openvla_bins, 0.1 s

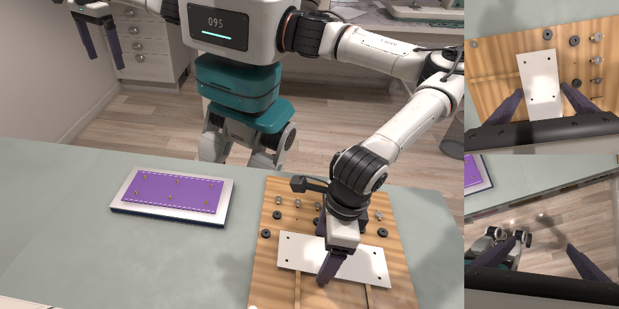R -401 -301 864, 0 74 67, -82 -38 42, 128. L 196 215 594, 0 74 67, 20 -66 72, 102. Base. Camera 587, 0 -74 -67

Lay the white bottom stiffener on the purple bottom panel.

128 128 128 128 128 128 255 128 128 128 128 128 128 167 128 128 128
